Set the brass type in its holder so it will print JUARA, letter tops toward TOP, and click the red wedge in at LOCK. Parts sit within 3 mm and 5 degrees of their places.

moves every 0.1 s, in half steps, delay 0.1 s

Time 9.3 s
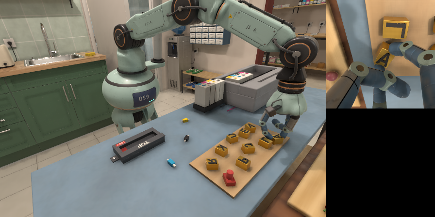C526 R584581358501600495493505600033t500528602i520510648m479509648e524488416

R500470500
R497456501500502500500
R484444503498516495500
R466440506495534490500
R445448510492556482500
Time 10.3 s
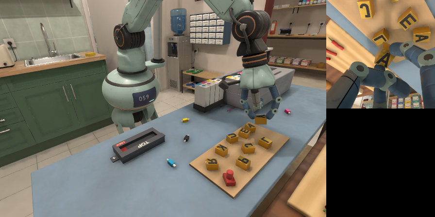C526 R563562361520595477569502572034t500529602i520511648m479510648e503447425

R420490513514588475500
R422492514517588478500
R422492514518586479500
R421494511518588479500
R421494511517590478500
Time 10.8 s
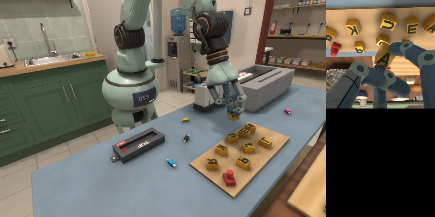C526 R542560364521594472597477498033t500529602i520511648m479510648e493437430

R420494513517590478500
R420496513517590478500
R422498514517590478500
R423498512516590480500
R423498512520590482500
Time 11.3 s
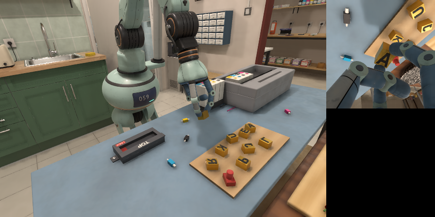C526 R520559368517594471555466424033t500529602i520511648m479510648e484431433

R421500511526594486500
R424500510533594491500
R422504509538596495500
R424508508537596497500
R427516507532598499500
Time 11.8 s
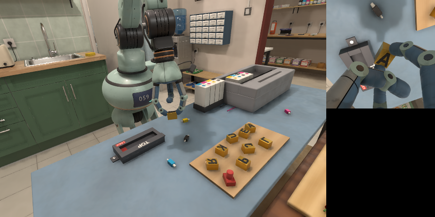C526 R498560371507599488470490405034t500529602i520511648m479510648e477431430

R433524509528594500500
R453532506519576501500
R473536505510558502500
R489530502504534501500
R496520500499514502500
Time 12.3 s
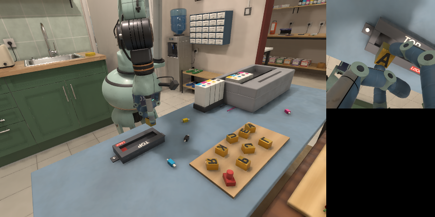C526 R485568373505600503415506448034t500529602i520511648m479510648e474436422

R499510502499504502500
hold
hold
hold
R500508500501494498500
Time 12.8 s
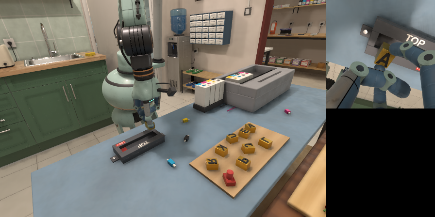C526 R485569373504600503413505451033t500528602i520511648m479510648e475437421

R501518503501490498500
R500522504501488498500
R500520504501490498500
R499520502
R500518500
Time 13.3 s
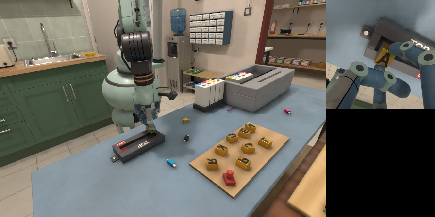C526 R485574374505600504418507444034t500529602i520511648m479510648e475440418

R500516500
R500514500
R502514501
R504512501
R503506503
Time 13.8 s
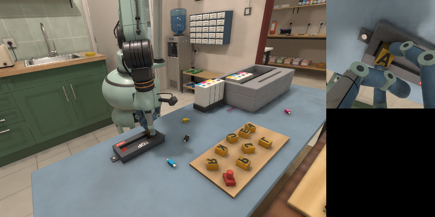C526 R486579374505600504418507444034t500529602i520511648m479510648e476442415

R503502503
hold
hold
hold
Ri509505500m491505500
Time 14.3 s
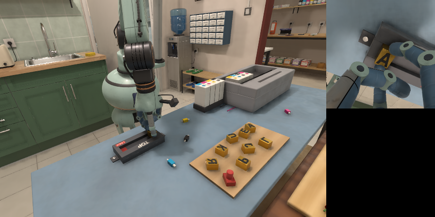C526 R486579374505600504418507444034t500529602i520511648m479510648e476442415

hold
Ri509504499m492504499
Ri508504499m492504499
Ri503502499m497503499
Ri500501500m500502500
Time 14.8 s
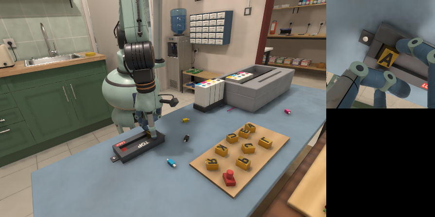C526 R486579374505600504418507444050t500528602i531517647m469516647e476442415

hold
hold
hold
R500490500
R501476498
R509454493500498500500
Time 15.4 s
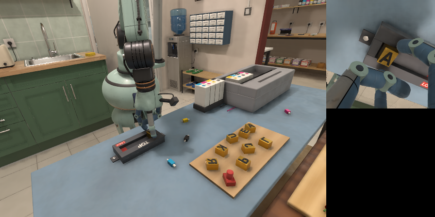C526 R486577374505600504418507444048t500529602i529517647m470517647e476441417

R522440481494494500500
R552452457471478498500
R582474434449462498500
R598490421455446500500
R602496414475434505500
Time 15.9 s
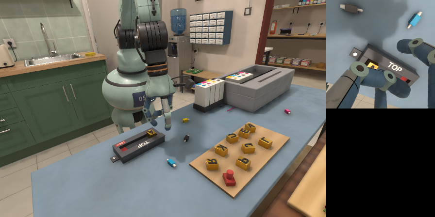C526 R502567361509597479436489424048t500529602i529517647m470517647e481437424

R595500416506434513500
R589502420530436517500
R579510431534444519500
R563522445520452514500
R544528463509464505500
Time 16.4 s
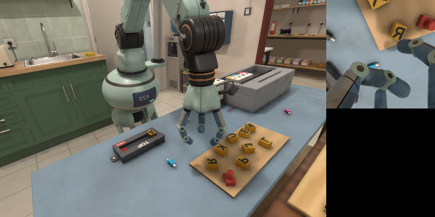C526 R526569341500600500490500401048t500529602i529517647m470517647e493459408

R521528482502480501500
R507522494
hold
R500502500500500500500
hold
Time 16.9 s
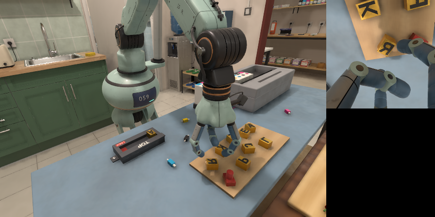C526 R527573339500600501496501400048t500528602i529517647m470517647e495465405

hold
R501512503498500499500
R503524503
R504532501
R502532501
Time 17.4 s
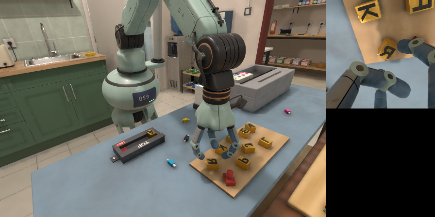C526 R528577340500600500496500400048t500529602i529517647m470517647e496467404

R500526500
R500518500
hold
hold
hold
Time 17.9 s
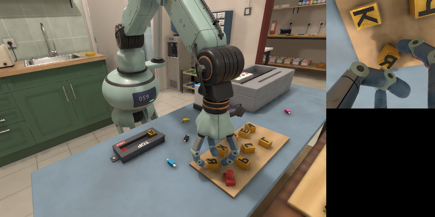C526 R528582340500600500496500400048t500529602i529517647m470517647e496469403

Ri490495500m510494500
hold
Ri491495500m510494500
Rm506497499
Ri494496499m509496498
Ri491495498m511495497
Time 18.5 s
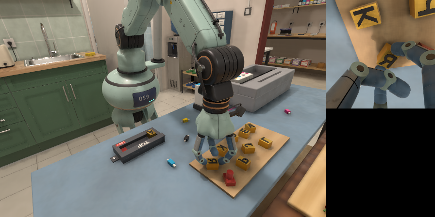C526 R528581340500600500496500400036t500529602i522512648m479512648e496469403

Ri488494496m513495495
Ri485495495m514496494
Ri483497493m516498493
Ri481499492m516500493
hold
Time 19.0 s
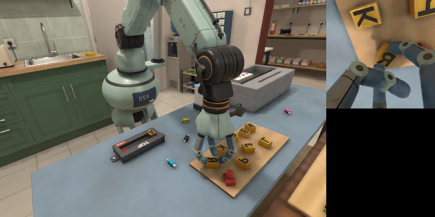C526 R528582340500600500496500400032t500528602i520509647m480509647e496469403

hold
R500490500
R498476499
R495456502498500499500
R488440508494502498500
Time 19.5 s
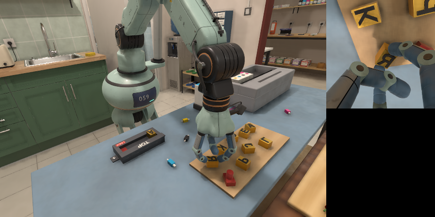C526 R527578340500600500496500400033t500529602i519509647m479510647e496465405

R462442527481512493500
R433454548469522486500
R412468565464534482500
R401480570466544481500
R400490569488550487500
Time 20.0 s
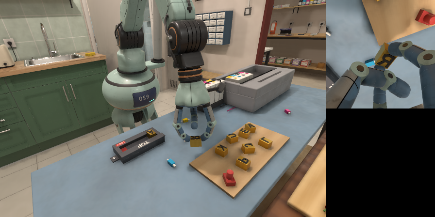C526 R512566350509596475475478406033t500529602i519509647m479510647e484440421

R403494566514552497500
R407498561537554503500
R410502558549556505500
R428518546539548504500
R449534534522538504500
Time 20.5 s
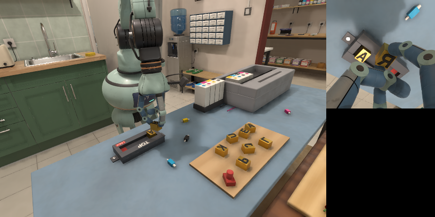C526 R487565367502600493432496427033t500528602i519509647m479510647e475435423

R473534520509522503500
R491526507504510501500
R498516499
hold
R500500500
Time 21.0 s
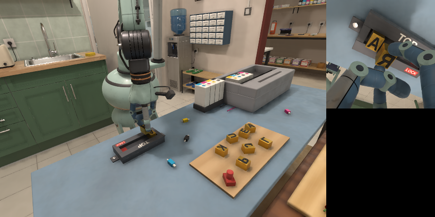C526 R481573371500600499422500438033t500529602i519509647m479510647e474438419

hold
hold
hold
R497506497499502497500
R496512494499506497500
R495516496
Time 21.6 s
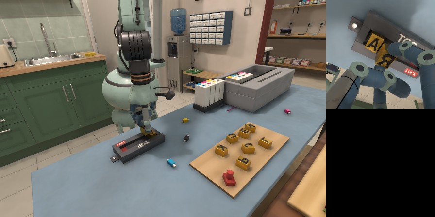C526 R481574371501600499421500439033t500529602i519509647m479510647e474439418

R498518499
R500518500
R502514501
R502512501
R501510503
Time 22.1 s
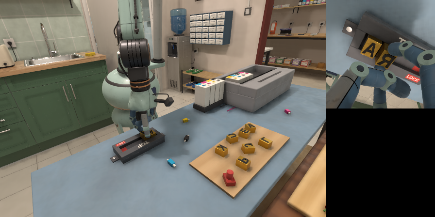C526 R481578370501600499420500440033t500529602i519509647m479510647e475442416

R505506504
R506502507
R508502507
R509500505
R505500504
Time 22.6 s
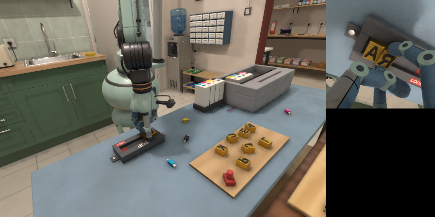C526 R482580372501600499420500440033t500528602i519509647m479510647e476442416

hold
hold
Ri510506500m491505500
Ri508505499m491505499
Ri508504498
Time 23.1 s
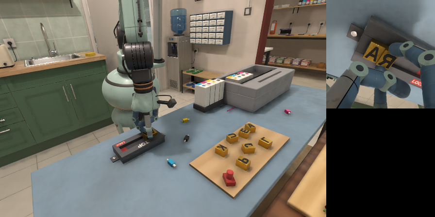C526 R483580372501600499420500440038t500529602i522513647m476513647e476442416

Ri509504500m492504500
Ri504503500m498502500
Ri501502501
Ri499500501m502500500
hold
hold
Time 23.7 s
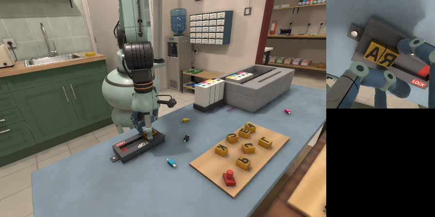C526 R483579372501600499420500440049t500529602i530517647m470517646e476442416

R500492500
R500480500
R504460500498498499500
R513446499498494499500
R544448503494474500500
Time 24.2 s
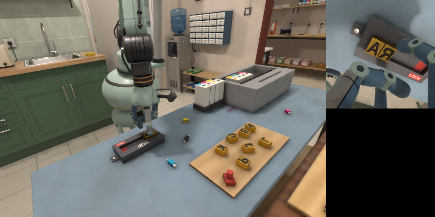C526 R485570372502600497423499436048t500529602i529517647m470517646e475437421

R574458506485452499500
R595472508477428500500
R602484508470410500500
R603492509470404501500
R604494507471400504500
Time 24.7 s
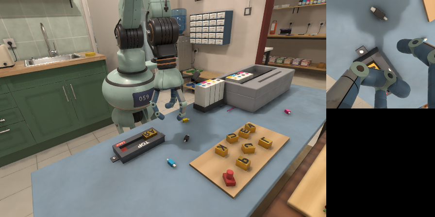C526 R509564373509597479479481404048t500528602i529517647m471517646e483432431

R604496507478402509500
R609498506485402512500
R609500504494404517500
R609500504502404522500
R610502502509406527500
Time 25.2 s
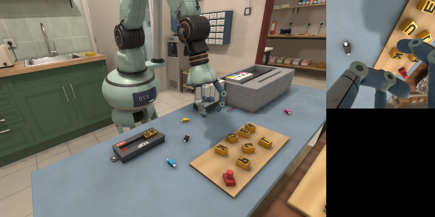C526 R538564375515597481565476428048t500529602i529517647m471517646e494437431

R610504502515404529500
R606508503516408525500
R599514505513412518500
R578526503508424512500
R552536502503444503500
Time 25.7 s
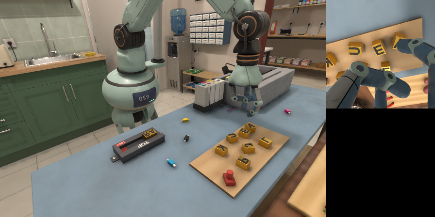C526 R564567376500600499600500500048t500529602i529517647m471517646e512455425

R530534500500468500500
R509522499500488500500
R500512500501496498500
hold
hold
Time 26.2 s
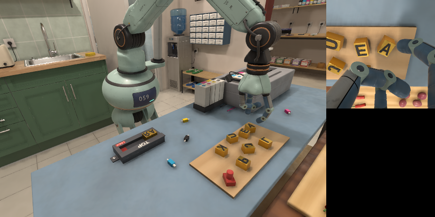C526 R568572377501600500599499515048t500529602i529517647m471517646e515460424

hold
R501514498499496502500
R501528498499494502500
R501536498500494500500
R499536497
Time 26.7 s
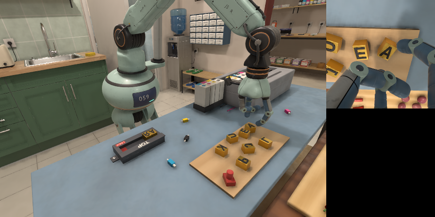C526 R568577376500600500598500519048t500528602i529517647m471517646e516463422

R499528497
R500520500
hold
R500502500
hold
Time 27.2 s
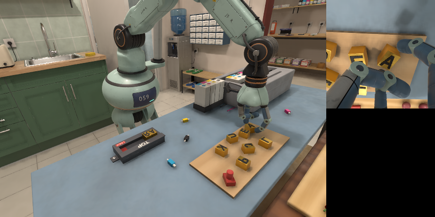C526 R568582376500600500598500519048t500529602i529517647m471517646e517466421

hold
Ri492496500m508495500
Ri490495500m509495501
Ri490494499m509495500
Ri494497500m506496500
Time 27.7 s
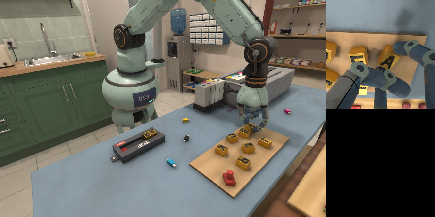C526 R568582376500600500598500519037t500529602i522512647m478513647e517466421

Ri495497499m506496499
Ri492497499m509495498
Ri490496498m512495497
Ri487496496m514495495
Ri485497494m516497494
